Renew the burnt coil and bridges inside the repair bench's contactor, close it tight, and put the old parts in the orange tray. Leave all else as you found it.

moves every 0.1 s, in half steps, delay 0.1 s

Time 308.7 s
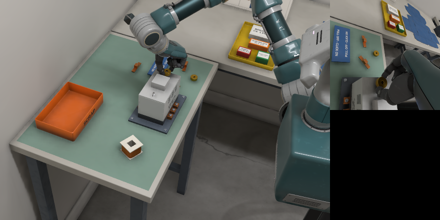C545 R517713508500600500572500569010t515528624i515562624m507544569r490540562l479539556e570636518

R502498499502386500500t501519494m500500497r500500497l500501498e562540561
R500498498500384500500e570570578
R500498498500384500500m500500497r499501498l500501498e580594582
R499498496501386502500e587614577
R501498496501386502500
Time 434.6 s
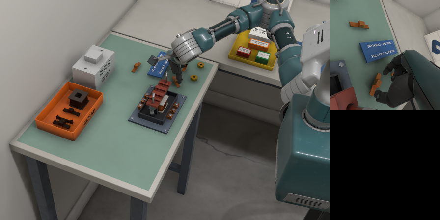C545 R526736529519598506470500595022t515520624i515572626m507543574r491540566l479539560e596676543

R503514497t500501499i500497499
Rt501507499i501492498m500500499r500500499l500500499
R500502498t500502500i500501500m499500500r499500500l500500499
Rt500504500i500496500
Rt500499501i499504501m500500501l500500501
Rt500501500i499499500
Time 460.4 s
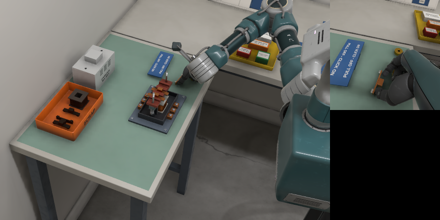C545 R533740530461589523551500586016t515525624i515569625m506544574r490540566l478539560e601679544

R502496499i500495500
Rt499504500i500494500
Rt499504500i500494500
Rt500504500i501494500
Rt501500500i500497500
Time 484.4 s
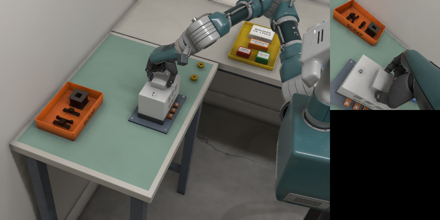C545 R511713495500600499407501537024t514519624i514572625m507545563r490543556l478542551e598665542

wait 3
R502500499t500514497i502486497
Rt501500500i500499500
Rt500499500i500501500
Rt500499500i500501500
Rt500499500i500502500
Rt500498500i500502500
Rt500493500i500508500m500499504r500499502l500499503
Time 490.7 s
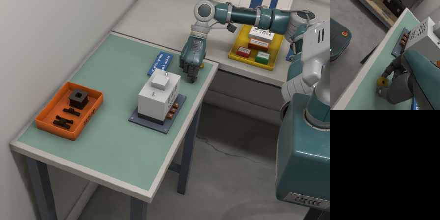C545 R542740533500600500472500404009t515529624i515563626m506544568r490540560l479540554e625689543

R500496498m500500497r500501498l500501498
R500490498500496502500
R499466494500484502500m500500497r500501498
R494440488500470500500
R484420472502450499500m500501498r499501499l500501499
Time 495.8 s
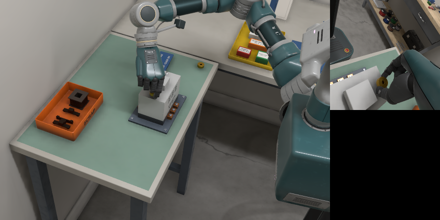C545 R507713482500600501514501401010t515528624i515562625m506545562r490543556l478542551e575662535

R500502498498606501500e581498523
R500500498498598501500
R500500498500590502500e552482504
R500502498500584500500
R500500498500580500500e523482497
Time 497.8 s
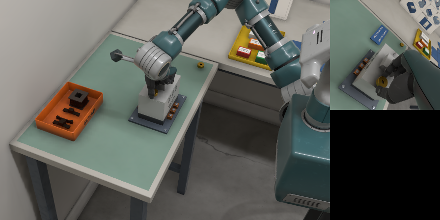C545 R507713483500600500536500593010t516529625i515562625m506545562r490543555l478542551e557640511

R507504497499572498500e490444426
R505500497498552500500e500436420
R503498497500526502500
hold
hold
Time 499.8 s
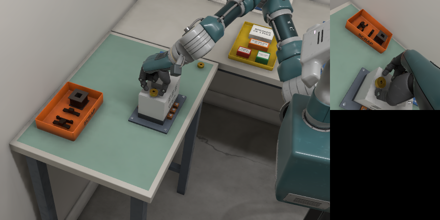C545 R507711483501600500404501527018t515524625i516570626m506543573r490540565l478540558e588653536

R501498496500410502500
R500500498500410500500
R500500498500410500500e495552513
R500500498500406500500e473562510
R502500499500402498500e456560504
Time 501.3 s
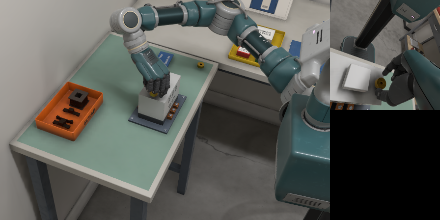C545 R507712482500600498584499446018t515524624i516570626m507543574r490540566l478539559e557672527

R502502500504396501500e477402439
R502500500502434499500
Re497482487
hold
hold
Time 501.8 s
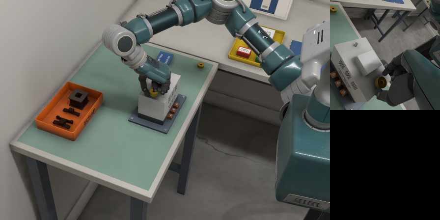C545 R507713483501600500599499513018t515524624i516570626m507543574r490540566l478539559e551655516

Rt500503500i499496500
Rt500509500i500491500
Rt500502500i500497500
R502500499t501506498i501495498m500500499r500500499l501500499
Rt501512496i501491496m500500497r500500497l501500497
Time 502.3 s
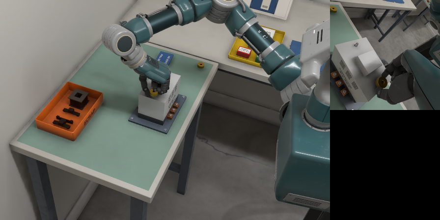C545 R507713483500600500599500512012t515527625i515564626m507543574r490540566l478539559e551654516

Rt502518495i502485495
R502498499500510500500i502487496m500500497r500500497l501500497
R502498499500550502500t502518495i502487496m500500497r500500497
R504498499500590502500m500500497l500500498e526506529
R504498499500610500500m500500497r500500497l500500498
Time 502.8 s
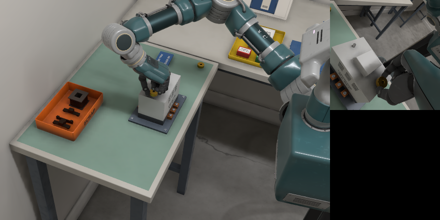C545 R507713483500600500600500498010t515528624i516562624m507543570r490540562l479539556e552655517

R503498497500614500500m500500497l500500498e551506545
R503498497498614500500t504518495m500500497r500501497l500501498e563522556
R503498497498614501500e573540564
R502498499498614501500m500500497l500501498
R502498499500614500500r499501499
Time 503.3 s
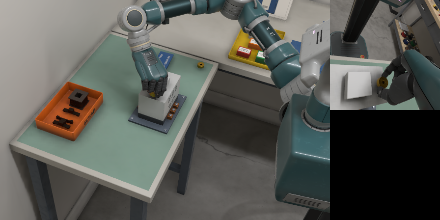C545 R507713483500600500552500414009t513529624i515562624m507544566r490541558l479540553e567659530

R501498496500614500500e591504540
R501498496500612502500i503484495m500501499r500501499l500501499
R501498496500606502500e581496523
R501498496500600502500
R501498496500590502500t504515495r499501499e552482504
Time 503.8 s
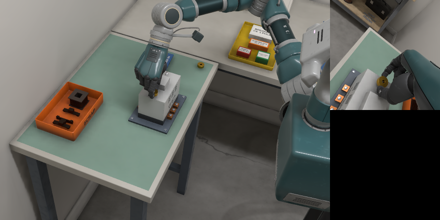C545 R507713483501600501455501411009t514530624i516564625m507544563r490542556l478542551e589661539

R501498496500584502500
R501498496500580502500e523482497
R501498496500578502500e506500501
R500498498501580502500e487510501
R500498498502584500500e469510499
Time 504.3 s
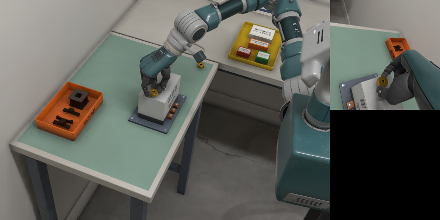C545 R507713483501600499406501466009t515530624i516563625m507545563r489543556l478542551e597657539

R500498498502592500500e446506492
R500498498500602500500e429488479
R500498498500610502500
R500498498502612500500
R500498498502614500500e408440427
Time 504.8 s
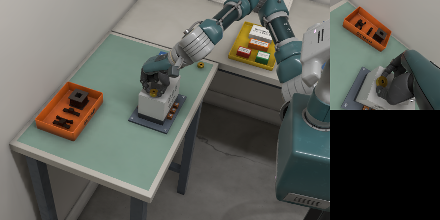C545 R507713483500600499413501550009t516529624i516563625m507545563r489543556l478542551e582655535

R500498498500614500500e419444424
R502496499500614500500
R502498499500614498500e436470432
R504498501500614498500e448468433
R504498499500612498500e461464436
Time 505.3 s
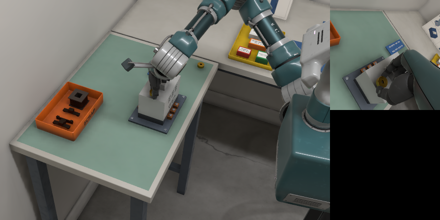C545 R507713483499600499498501600010t515529624i516562625m507545563r489543556l478542551e561644517

R504498499500598498500e472476452
R504500499499582498500t504518495i501487495e482480461
R504500499498570500500e493448431
R504498499500552502500e501440424
R502496499500526502500
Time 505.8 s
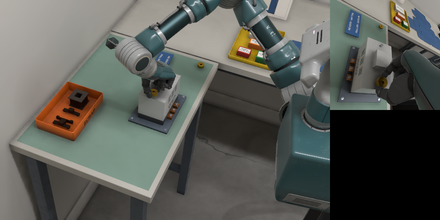C545 R507713483501600500572500569010t516528624i516561624m507545563r489543556l478542551e555634502

hold
hold
R502498499
hold
Rt501518495
hold
hold
R502498499500500500500
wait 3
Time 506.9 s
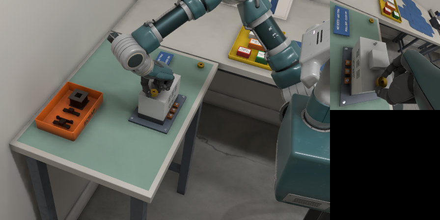C545 R507713483500600499580500560010t517528624i515562624m507545563r489543556l478542551e555630497

R502498499502476500500t500512497i502491498
R502498500502448500500t500503499i500498499
R502498500500418500500t500499500i500501500
R500496500500394500500t500499500i500501500e535496537
R498494500500382500500t499498500i500503500e542514567
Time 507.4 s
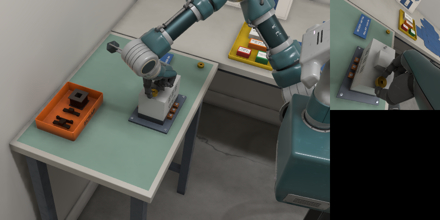C545 R508713483500600500548500588012t517526624i515562624m507545563r489543556l478542551e558629498

R496494499500380500500t499498500i500503500e548538593
R497494497500382502500i500502500e555554601
R499494494501384502500t500499500i500501500e564566603
R501494494501384502500t500499500i500501500m500499503r500499502l500499501
R501496496502384500500t499499500i500502501m500500506r501497503l501498505
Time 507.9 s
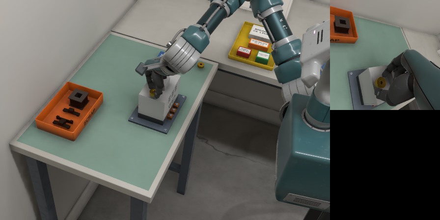C545 R507712483501600500445501584016t517524624i515566625m507544563r489543556l478542551e571639520

R501498496500388500500i500503501m500499507r500498506l500499504
R501500496500392500500t499500500m499500506r500499504l501498504
R501500496500398502500m499500505l501499504
R501498496500404502500m500500502r500500502l501499504e554556533
R501498496500408500500i500501500m500500502r500500502
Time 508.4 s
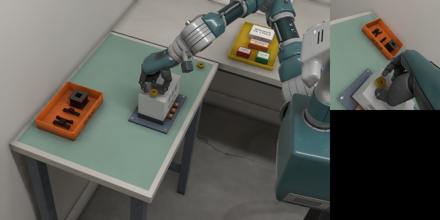C545 R507711483500600500400500501018t516524624i515569626m506543572r490540562l479539557e591657538

R500498498500410500500r500500502e517546516
R500500498500410500500r500500502l500500501e497554514
R502500499500406500500m500500501r500500502e475558509
R502500499500402500500r500500502e454556502
R502500499500396500500
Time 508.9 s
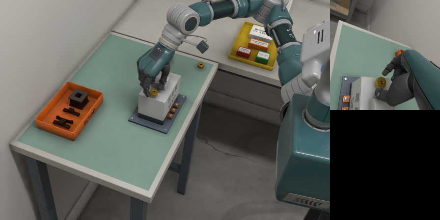C545 R507711483501600500432501427018t516524624i516570626m506543574r490540565l478539559e593670542

R502500499500390500500
R503498497500384500500t499499500
R502500499502382500500t499498500
R502500499502380500500t499499500e407496456
R504500499502380500500e409484448
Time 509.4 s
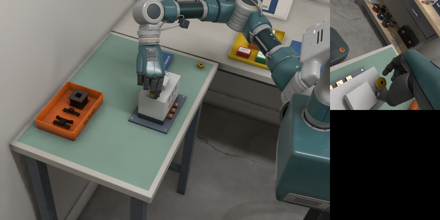C545 R507711483500600500526500404018t515524624i516570626m506543574r490540566l479539560e573675537

R502500499502384499500
R502502499504388499500e432478447
R500504498504390501500e448434443
R500504498504388501500e467394437
R502502500504396501500e479400440
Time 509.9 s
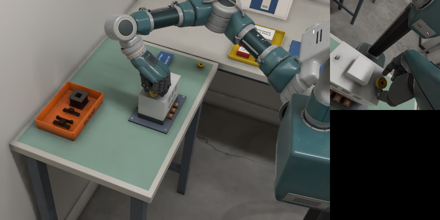C545 R507712483500600499596500473018t515524624i516570626m506543574r490540566l479539560e554668524

R502500500502434500500e490444463
hold
R501500502500496500500
R502500500
hold
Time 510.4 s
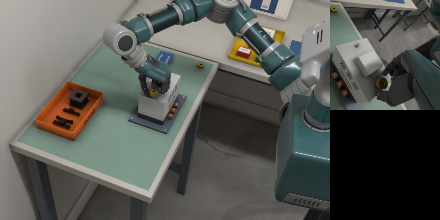C545 R507713484500600500599500513018t515524624i516570626m506543574r490540566l479539560e552655516

hold
Ri499499500
Rt500506500i499494500
Rt500511500i500488500
Rt501504499i501496499
Rt501508497i501494497m500500498r500501498l500501498
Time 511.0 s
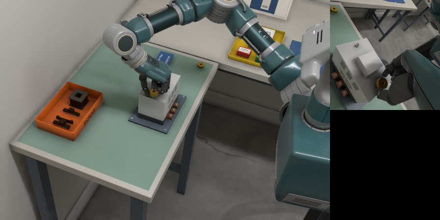C545 R507713483500600500599500513013t515526625i515565626m506543574r490540566l479539560e552655516

Rt501514495i502489495m500500497r500500497l501500497
Rt501517495i502487495m500500497r500500497l501501497
R503498497500528500500t501518495i502487496m500500497r500500497l501501497
R504498493500572500500m500500497r500500497e514504518
R504498493500604500500m500500497r500500497l500500498e530504530
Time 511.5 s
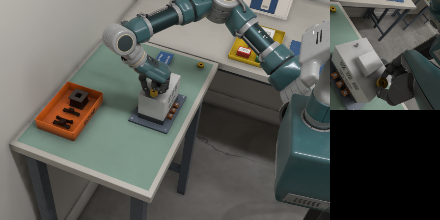C545 R507713483500600500600500506010t515528624i516562624m506544571r490540562l479540556e552655517

R502498492500614500500m500500497r500500497l500500498e544504539
R502498492498614500500t502518495m500500497l500500498e556516552
R500498492498612501500m500500497r500501497l500501498e566536562
R499498494498612501500e576538563
R499498496500614502500m500500497l500501498
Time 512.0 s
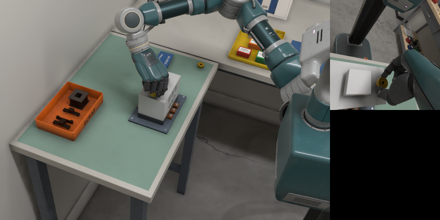C545 R507713483500600501560500420010t515528624i516561624m507544566r490540558l479541553e564658528

R499498496500614502500
R499500496498614501500m500501498r500501499e592502536
R499500498498610501500
R499498498498604500500
R499498498498596500500r499502499e559488510
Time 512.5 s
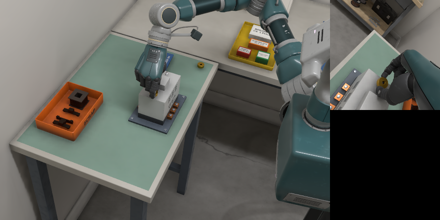C545 R507713482500600501463501407010t515528624i516562624m507544563r490542556l478541551e587661538

R499498498500588502500
R500498498500582502500
R500500498500580500500e513492499
R500500500500580500500e496506501
R500498500500582500500e479512501
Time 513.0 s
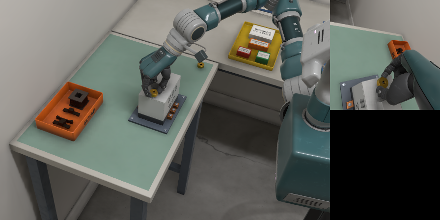C545 R507713482500600500408500461009t515529624i516562625m507545563r490543556l478542551e597656539

R500498500500590500500e458510496
R500500502500600500500e435500487
R500500502500608502500
R502498500500612502500
R501498502500614500500e412446437
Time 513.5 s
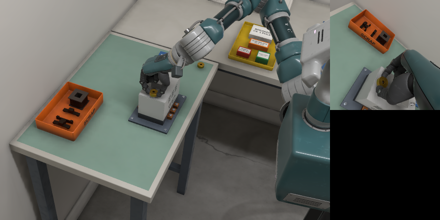C545 R507713483500600499410500543009t516529624i516563625m507545563r490543556l478542551e583656536

R503500503499614498500e417444425
R503498503500614500500
R506500501500614500500e431474435
R506500501500614498500e443472434
R506500501500614498500e455472438
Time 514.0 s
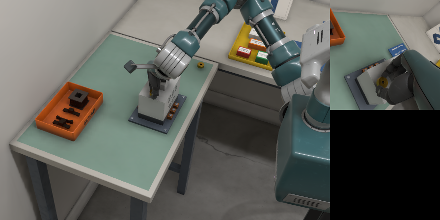C545 R507713483499600499490501599009t516529624i516563625m507545563r489543556l478542551e562644519

R506500499500604498500e467472445
R508500500498586500500e478482460
R509502498498574500500e492460445
R507502497498560500500e499440424
R505500497498536501500e501456443
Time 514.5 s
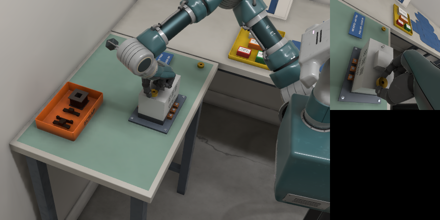C545 R507713484500600501569499572010t517528624i516561624m507545563r489543556l478542551e555636504

hold
R504500499
hold
R503498497500500500500
hold
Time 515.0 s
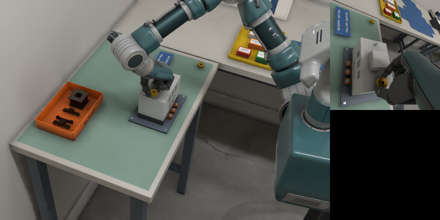C545 R507713483500600500580500560010t517528624i516561624m507545563r489543556l478542551e555630496

R502500499
hold
R503498497500500500500
hold
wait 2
R503500497498474501500t499515496i501489497
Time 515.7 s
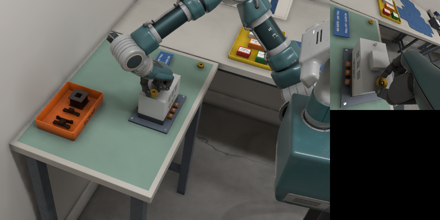C545 R507713483500600501580499559010t517528624i516562624m507545563r489543556l478542551e555630496

R505500497498446501500t500506499i501496499
R504498499498416500500t500499500i501500500
R502496499499394498500t499499500i500501500e535500545
R500496498498382500500t498499500i500502500e542522575
R498496500498382501500t499498500i500502500e547544599
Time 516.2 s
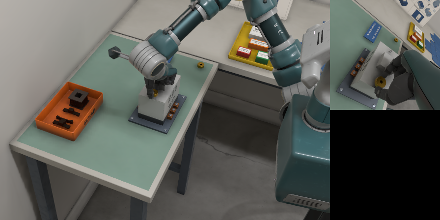C545 R507712483501600500528500596013t517526624i516564625m507545563r489543556l478542551e560628500

R497494497500382502500t499498500i500502500e557550599
R497494495501382502500t500498500e565564601
R499494494501384502500t500499500i500502500m500499503r500498502l500499502
R501496496502384500500t499499500i499502500m500499507r500499504l500499503
R501498496502386500500i500503500m500498507r500498507l501497504
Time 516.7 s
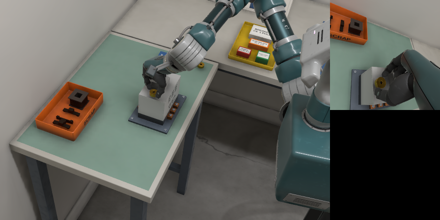C545 R507711483501600500429501571016t516524624i516567625m507544564r490542557l478541552e575642525

R501500496500392500500t499500500i500502500m500500506l501499505
R501500496500400500500i500501500m500500505r500500504e569566547
R501500496500406502500r500500502l500500503
R501500496498408501500r500500502
R501500496498410500500l500500502
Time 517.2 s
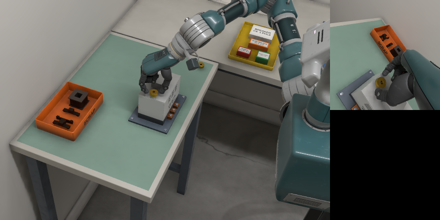C545 R507711482500600501401500485017t516524624i516569625m507543573r490541564l478539558e593659539

R501498496500410500500r500500501e493552513
R501498496500406500500r500499501l501500501e473562510
R502500500500402500500m499501501e458564505
R502500499500396500500
R503500497502388500500
